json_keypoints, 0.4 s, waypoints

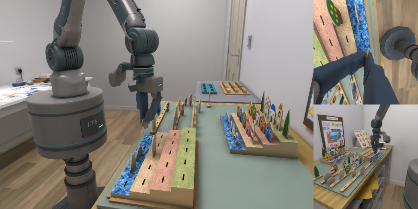R 508 -102 99, 0 0 -100, -98 18 0, 2. Base. Camera 822 -616 335, -45 85 -29, 89 46 -3
{"arm": {"points": [508.3, -102.5, 218.8, 518.8, -104.0, 98.8, 497.2, -100.0, 98.9]}, "base": [0.0, 0.0, 0.000]}

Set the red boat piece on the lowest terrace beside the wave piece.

{"arm": {"points": [524.5, -145.8, 184.8, 533.4, -142.9, 64.8, 514.1, -148.3, 64.9]}, "base": [-0.1, 0.0, 0.000]}
